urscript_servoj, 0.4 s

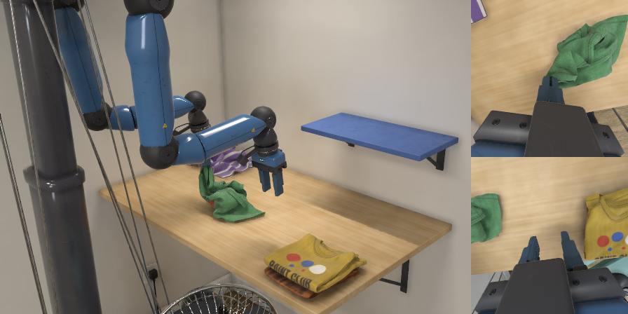R joints 8 -7 107 1 -91 -10, 423 -260 175, 15 0 -99, 3 -100 1, 40. L joints -19 1 96 -3 -88 -9, 457 99 160, 15 1 -99, -46 -89 -8, 2. Torso joints 839. Base. Camera -615 -1298 815, 61 71 -34, 75 -66 -4
servoj([0.1426, -0.1236, 1.8648, 0.0214, -1.5880, -0.1703]) # right
rq_move(146) # right
servoj([-0.3326, 0.0165, 1.6692, -0.0597, -1.5433, -0.1515]) # left
rq_move(249) # left
set_torso([0.839])
set_base([0.000, 0.000, 0.0000])

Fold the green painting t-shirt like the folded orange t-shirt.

servoj([0.1160, -0.1057, 1.8433, 0.0134, -1.6002, -0.1230]) # right
servoj([-0.2261, 0.0034, 1.5448, -0.0652, -1.4541, -0.0836]) # left
rq_move(247) # left
set_base([0.000, 0.000, 0.0006])
